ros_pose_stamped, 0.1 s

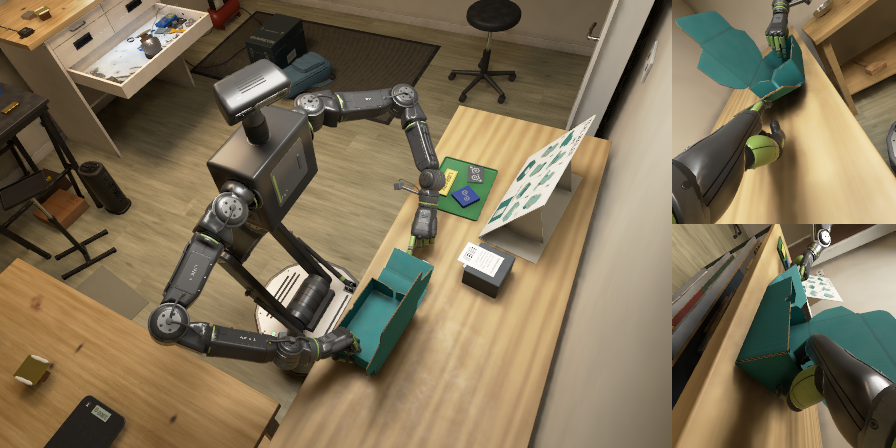R 444 -312 892, 54 7 -84, 21 96 21, 2, tips 10 30 123, 24 46 124, 7 49 126, -10 43 55, -22 41 50. L 459 105 877, 3 -18 -98, -20 96 -18, 0, tips 28 -83 87, 26 -144 95, 5 -40 64, -10 -38 58, -21 -38 54. Base. Camera 751 -705 2138, -36 49 -79, 87 47 -11
right_pose: {position: {x: 0.4439, y: -0.3119, z: 0.8917}, orientation: {x: 0.130, y: 0.950, z: 0.074, w: 0.273}}
right_gripper: {position: 0.0020}
right_thumb: {thumb_x: 0.0096, thumb_y: 0.0303, thumb_z: 0.1228}
right_index: {index_x: 0.0236, index_y: 0.0458, index_z: 0.1242}
right_middle: {middle_x: 0.0069, middle_y: 0.0489, middle_z: 0.1263}
right_ring: {ring_x: -0.0100, ring_y: 0.0433, ring_z: 0.0548}
right_little: {little_x: -0.0219, little_y: 0.0413, little_z: 0.0503}
left_pose: {position: {x: 0.4591, y: 0.1046, z: 0.8768}, orientation: {x: -0.104, y: 0.991, z: -0.090, w: 0.005}}
left_gripper: {position: 0.0000}
left_thumb: {thumb_x: 0.0278, thumb_y: -0.0832, thumb_z: 0.0874}
left_index: {index_x: 0.0261, index_y: -0.1438, index_z: 0.0954}
left_middle: {middle_x: 0.0050, middle_y: -0.0402, middle_z: 0.0641}
left_ring: {ring_x: -0.0102, ring_y: -0.0378, ring_z: 0.0584}
left_little: {little_x: -0.0210, little_y: -0.0377, little_z: 0.0542}
base: {forward: 0.0000, left: 0.0000, turn_left: 0.000}

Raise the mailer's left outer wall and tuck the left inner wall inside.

right_pose: {position: {x: 0.4422, y: -0.3119, z: 0.8782}, orientation: {x: 0.129, y: 0.953, z: 0.071, w: 0.266}}
right_gripper: {position: 0.0000}
right_thumb: {thumb_x: 0.0183, thumb_y: 0.0634, thumb_z: 0.1081}
right_index: {index_x: 0.0169, index_y: 0.0287, index_z: 0.1145}
right_middle: {middle_x: 0.0030, middle_y: 0.0276, middle_z: 0.1125}
right_ring: {ring_x: -0.0100, ring_y: 0.0427, ring_z: 0.0561}
right_little: {little_x: -0.0215, little_y: 0.0414, little_z: 0.0505}
left_pose: {position: {x: 0.4580, y: 0.0883, z: 0.8996}, orientation: {x: -0.104, y: 0.991, z: -0.085, w: 0.006}}
left_thumb: {thumb_x: 0.0285, thumb_y: -0.0828, thumb_z: 0.0881}
left_index: {index_x: 0.0261, index_y: -0.1391, index_z: 0.1017}
left_middle: {middle_x: 0.0050, middle_y: -0.0403, middle_z: 0.0641}
left_ring: {ring_x: -0.0104, ring_y: -0.0378, ring_z: 0.0582}
left_little: {little_x: -0.0204, little_y: -0.0377, little_z: 0.0543}
